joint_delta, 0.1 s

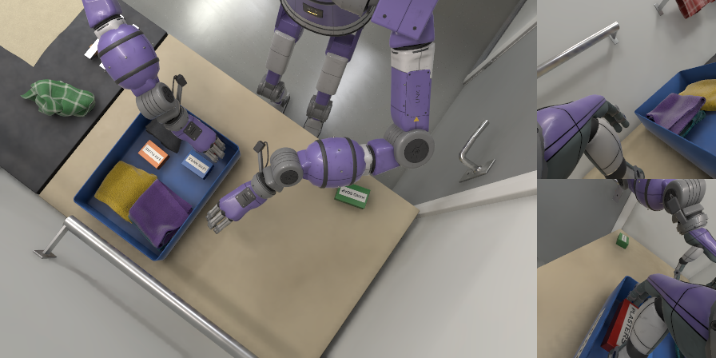R joints 103 57 -111 108 102 -33 -40, 418 -140 75, 0 0 -100, 22 98 0, 75, tips 15 4 124, 21 94 126, 4 95 125, -12 94 121. L joints 69 31 -65 101 18 -45 44, 577 -9 138, 36 -21 -91, -78 46 -42, 66, tips 15 -6 124, 21 -87 125, 4 -87 125, -13 -87 122. Torso joints 480. Base. Camera 615 128 1302, -14 -6 -99, -40 92 0

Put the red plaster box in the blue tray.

R490496499494495508498485t500510500i500494501m500498501r500498500 L498502500498499507498501t500500500i500500500r500500500 B500500500
